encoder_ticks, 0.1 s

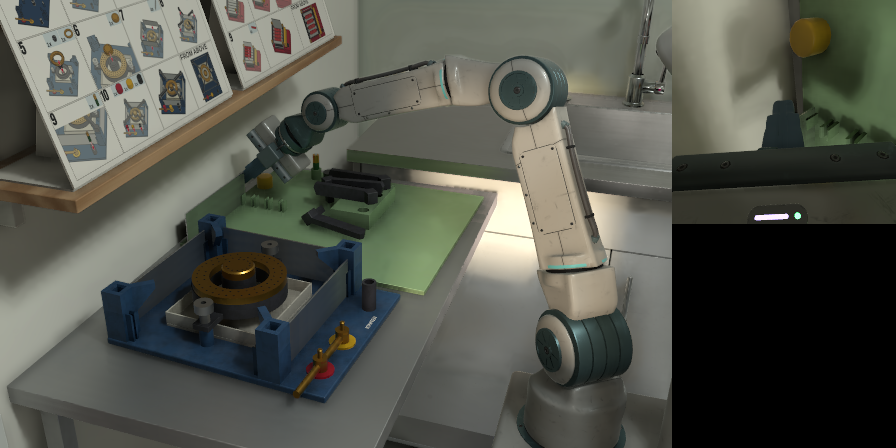R joints 52 23 42 92 -9 23 -99, 694 -185 55, 75 -4 -66, -66 4 -75, 0. Torso joints 142. Base. Camera 57 1060 623, 31 -84 -43, -94 -34 -1
2640,2310,2525,3095,1951,2306,916,0,142,0,0,2048

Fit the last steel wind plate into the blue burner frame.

2619,2301,2514,3103,1945,2301,936,4,142,0,0,2048
